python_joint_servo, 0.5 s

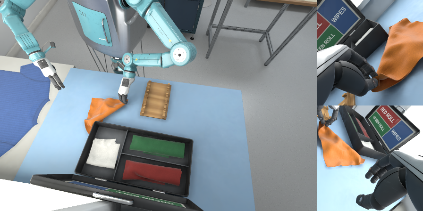R joints 60 38 -76 110 56 -43 9, 442 -22 978, 10 18 -98, 46 86 21, 39, tips 15 20 124, 21 74 126, 4 74 126. L joints 50 67 -106 136 -15 -83 112, 328 287 893, 20 6 -98, -94 -27 -21, 0, tips 15 -44 122, 22 -56 125, 4 -55 124. Torso joints 391. Base. Camera 647 639 1683, -42 -19 -89, -47 88 3
right.servo_j([1.052, 0.661, -1.335, 1.912, 0.969, -0.742, 0.163])
right.gripper.move(0.039)
right.move_thumb(0.015, 0.020, 0.124)
right.move_index(0.021, 0.074, 0.126)
right.move_middle(0.004, 0.074, 0.126)
left.servo_j([0.869, 1.175, -1.845, 2.377, -0.261, -1.443, 1.962])
left.gripper.move(0.000)
left.move_thumb(0.015, -0.044, 0.122)
left.move_index(0.022, -0.056, 0.125)
left.move_middle(0.004, -0.055, 0.124)
torso.move(0.391)
base.move(0.000, 0.000, 0.000)

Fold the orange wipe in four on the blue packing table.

right.move_middle(0.004, 0.074, 0.125)
left.servo_j([0.885, 1.167, -1.833, 2.356, -0.241, -1.409, 1.939])
left.move_thumb(0.017, -0.056, 0.117)
left.move_index(0.020, -0.045, 0.121)
left.move_middle(0.004, -0.052, 0.123)
base.move(-0.003, -0.003, 0.016)
